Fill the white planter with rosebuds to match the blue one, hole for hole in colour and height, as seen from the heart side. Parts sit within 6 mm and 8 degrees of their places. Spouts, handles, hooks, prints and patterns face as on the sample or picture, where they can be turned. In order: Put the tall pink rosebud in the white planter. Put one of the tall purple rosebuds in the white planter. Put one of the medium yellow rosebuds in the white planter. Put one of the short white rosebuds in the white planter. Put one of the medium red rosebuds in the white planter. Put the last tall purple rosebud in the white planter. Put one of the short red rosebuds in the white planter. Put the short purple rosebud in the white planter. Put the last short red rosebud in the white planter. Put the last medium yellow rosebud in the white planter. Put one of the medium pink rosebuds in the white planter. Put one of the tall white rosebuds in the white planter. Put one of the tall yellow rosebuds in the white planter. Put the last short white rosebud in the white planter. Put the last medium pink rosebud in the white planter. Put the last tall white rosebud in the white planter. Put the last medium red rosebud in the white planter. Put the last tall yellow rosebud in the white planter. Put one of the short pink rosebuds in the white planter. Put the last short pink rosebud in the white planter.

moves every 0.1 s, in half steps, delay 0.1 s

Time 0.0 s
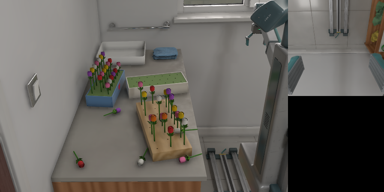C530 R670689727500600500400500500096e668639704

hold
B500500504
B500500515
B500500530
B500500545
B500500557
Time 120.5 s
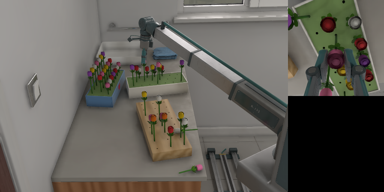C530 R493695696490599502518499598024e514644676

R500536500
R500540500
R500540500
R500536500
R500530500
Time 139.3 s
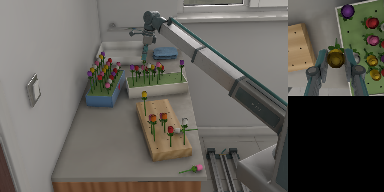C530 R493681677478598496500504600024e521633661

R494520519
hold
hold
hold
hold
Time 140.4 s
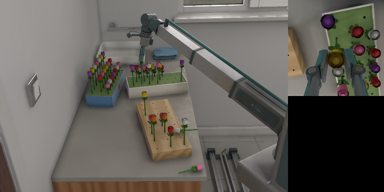C530 R489686683477597500500500600024e518637665

R498516499
R500516500
R500516500
R500514500
R500514500
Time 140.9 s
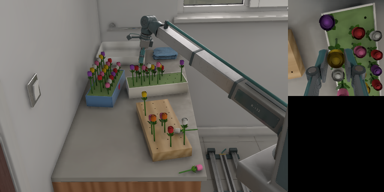C530 R489689683478597500500500600024e517640665

R500514500
R500514500
R500514500
R500514500
R500514500
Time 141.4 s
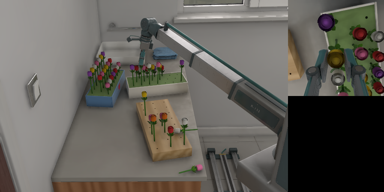C530 R489692683478597500500500600024e517643665

R500514500
R500514500
R500516500
R500516500
R500516500
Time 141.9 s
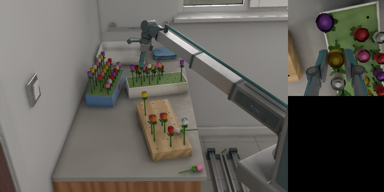C530 R489695683478597500500500600024e518645665

R500514500
R500514500
R500514500
R500512500
R500500500
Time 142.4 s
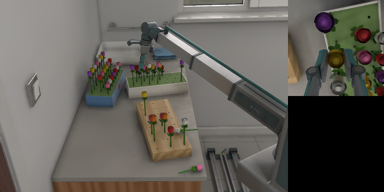C530 R489697683477597500500500600025e518648665

hold
hold
hold
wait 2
R500500500500500500510
hold
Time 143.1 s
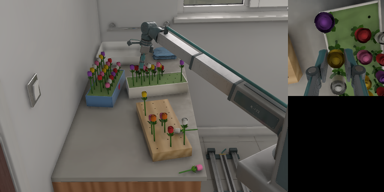C530 R489697683478597500500500600024e518648665

hold
hold
R500494500
R502480501
R504464498
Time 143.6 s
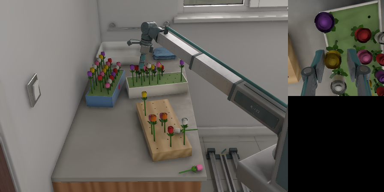C530 R489697683478597500500500600035e518647665

R508448493
R517448475
R527464444499500497500
R538488413
R546510391499500495500
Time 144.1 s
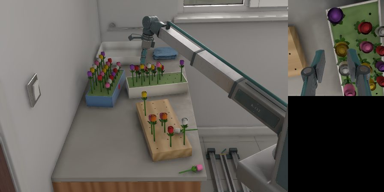C530 R492688678478598499500500600035e520640662

R551522379499500495500
R551532375499500495500
R549536374499500495500
R546538375499500495500
R548538376498500492500
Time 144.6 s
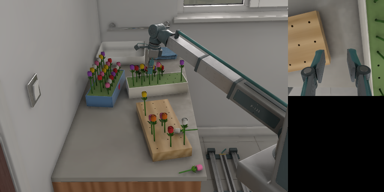C530 R503693652482598499500501600035e529644638

R546538375
R545538374500500493500
R545538374500500493500
R545536374500502493500
R545536374500502493500
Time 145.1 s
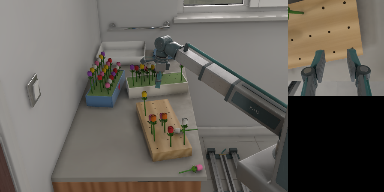C530 R512701625487599499500501600035e537651613

R545534374
R543534373500500493500
R545532374
R546530372501500494500
R546530372500500496500
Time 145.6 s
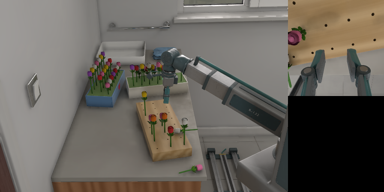C530 R521708598491600499501501600035e545659587

R546530372500500496500
R544532375500500496500
R543534381
R536536401499500497500
R525536432
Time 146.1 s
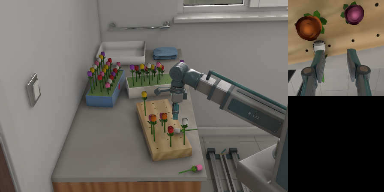C530 R531715571494600500501500600035e554665562

R513530461
hold
R500506496500500500500
R500500500
hold
hold
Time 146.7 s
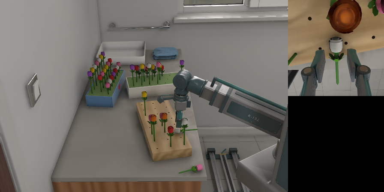C530 R533720564494600500501500600035e558670554

R497514501500500496500
R495530501501500491500
R493544500499500490500
R496548500500500493500
R498544499
R500536500
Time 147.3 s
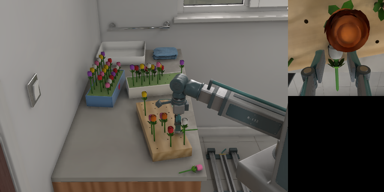C530 R532726565499600500501500600035e555675554

R500524500
R500514500
hold
R500502500500500500488
hold
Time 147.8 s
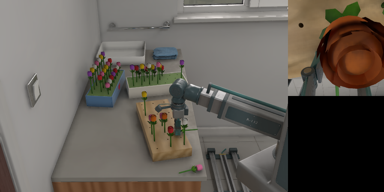C530 R532731565500600500501500600035e555679554

hold
hold
R500498500
R500486500
R499468502500500500497
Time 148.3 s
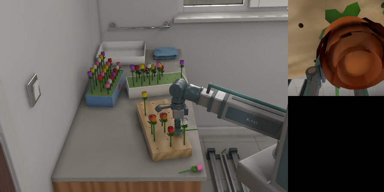C530 R532731565500600500501500600025e555679554

R500440512
R504416530
R507410560
R511418589497500501500
R512436613490498506500
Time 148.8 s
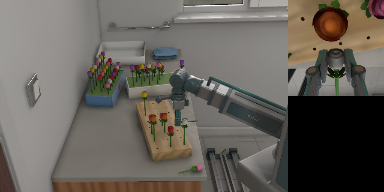C530 R533718569499600500501500600025e554668558

R513452627482496511500
R512464631475496516500
R511470633472494521500
R509470634472494525500
R509470634471494530500
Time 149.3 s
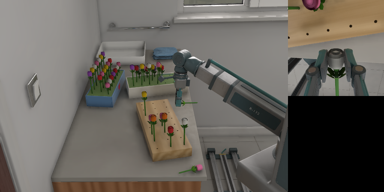C530 R535708594491599487498513599025e558659587

R507468633471494534500
R505468632472496537500
R502464633473496542500
R501464632476498546500
R500462633480500551500
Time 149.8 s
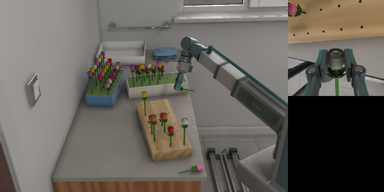C530 R537701623468588466488532594025e569658623

R500464633483502555500
R500462633486502557500
R499462635490504559500
R497464634494508559500
R496466636497510561500
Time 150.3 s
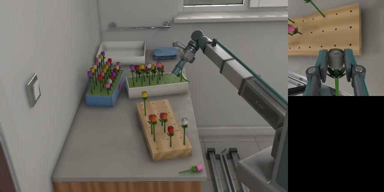C530 R537693651438564456474536589025e582662654

R496470636500514560500
R497472639504514558500
R497476639507518557500
R496480640510518554500
R496492640511520550500
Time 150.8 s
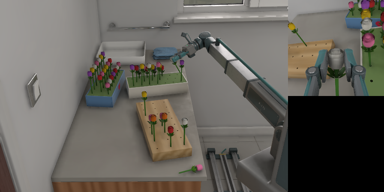C530 R536686680413532463469523592025e593672678

R497502639513520546500
R497524630511520541500
R496544615510518538500
R498568584508516530500
R497584549508512523500
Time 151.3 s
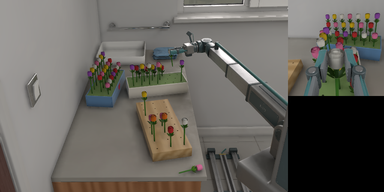C530 R536688709403503477477506597025e597688698

R500578521505508512500
R499560506
R499534502
hold
hold
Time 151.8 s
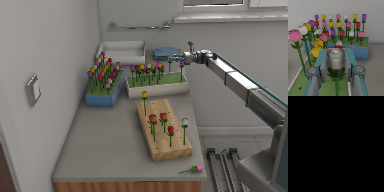C530 R535702716402493482482500598025e598705701

hold
hold
R501508498502502501500
R504514498503504502500
R504522498
R503524499
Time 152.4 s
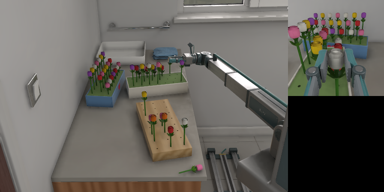C530 R536704715402493484484499599025e598706701

R500532500
R500536500
R500542500
R500542500
R500536500
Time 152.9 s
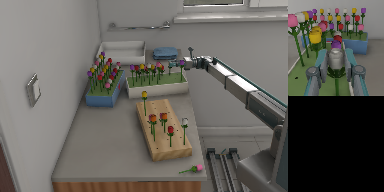C530 R536711715402493484484499599025e598712700

R500528500
hold
R500508500
hold
R500502500
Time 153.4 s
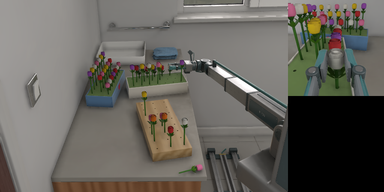C530 R536716715402493484484499599025e598717700

hold
hold
R500500500500500500510
hold
hold
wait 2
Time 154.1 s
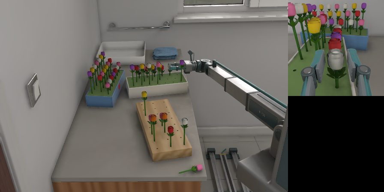C530 R536716715402493484484499599035e598717700

hold
R504494500
R511482501
R525460505
R542432508
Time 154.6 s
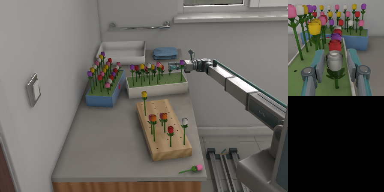C530 R537714715402493484484499599035e599717700

R553410507500498500500
R558398503499496497500
R546402485501492491500
R522412457501488482500
R495428424503484474500
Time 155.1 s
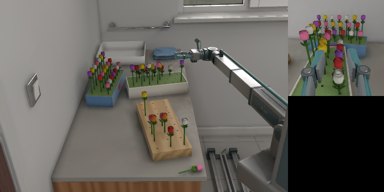C530 R547696715402496481481499598035e607700701

R472446396504480468500
R458464379506476462500
R451478373508474458500
R450490370511472453500
R450498370513472452500
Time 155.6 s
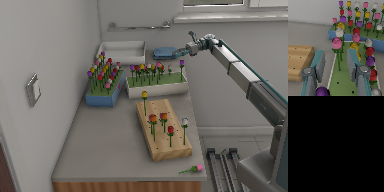C530 R540686692408522467466502594035e601678689

R454504370517470450500
R457508369520470449500
R460512369523470448500
R461516367524472449500
R463518368528472451500
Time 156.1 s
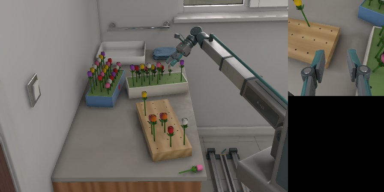C530 R530687664432558455449506586035e581661670

R464520369531472453500
R466520370532474456500
R466520370536476458500
R466518370535478463500
R466518370538478466500
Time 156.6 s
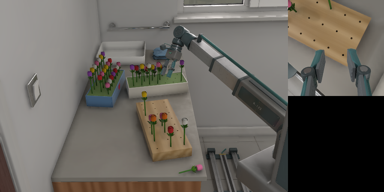C530 R522692637464585462436507576035e559651642

R466516370536480470500
R466516370536482472500
R466512370535484476500
R466508370532486481500
R464502369524488486500
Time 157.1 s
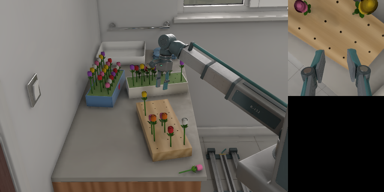C530 R515695609488598484427502568035e541648606

R463498368517492491500
R463492368
R461488367504498498500
R462486372
R462490381
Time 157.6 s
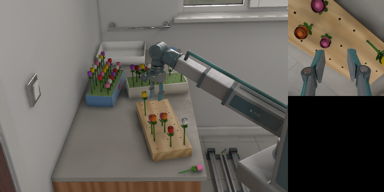C530 R507694581494600494424500564035e531647576

R470498404
R479508435
R489512466
hold
hold
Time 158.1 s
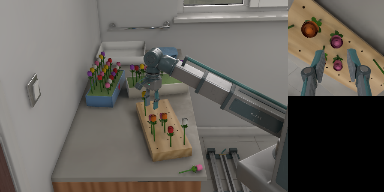C530 R502694565495600494424500564035e526646560

hold
R500500500
hold
R500504500
R498514499
R498528499
R497544501
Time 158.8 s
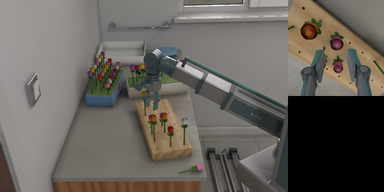C530 R501696564494600493423500564035e526648560

R497554501
R497556501
R500554500
R500544500
R500536500
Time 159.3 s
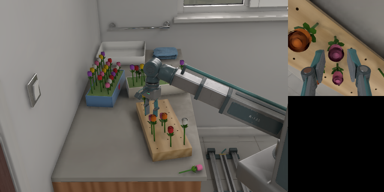C530 R501707564495600493423500564035e526657559

R500522500
R500512500
hold
R500502500
R500500500500500500488
hold
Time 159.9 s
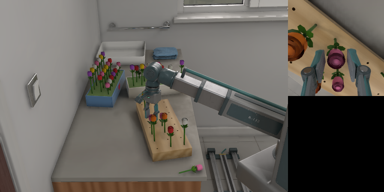C530 R501711564494600493423500564035e526661559

hold
hold
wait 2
R500494500500500500497
R500480500
R500456500
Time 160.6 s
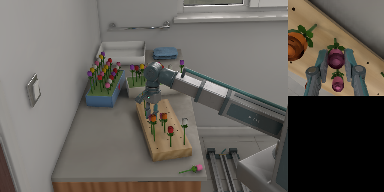C530 R501710564494600493423500564025e526661559

R500428500
R501412510
R505414528
R511430557500502500500
R518448589
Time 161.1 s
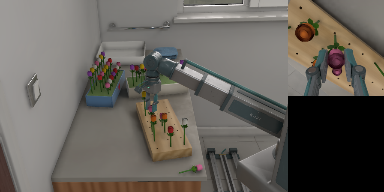C530 R501697566494600493423500564025e526649561

R523466612500504500500
R526478628500504500500
R527488631500504500500
R527492633502504501500
R528496632502504501500
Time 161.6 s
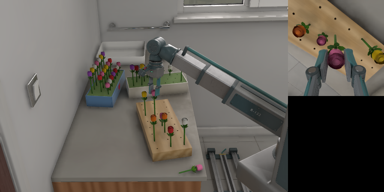C530 R506689588494600493425500566025e529642581

R529496634502506501500
R527496633
R527496633503506499500
R527496633503506499500
R528496632503506499500
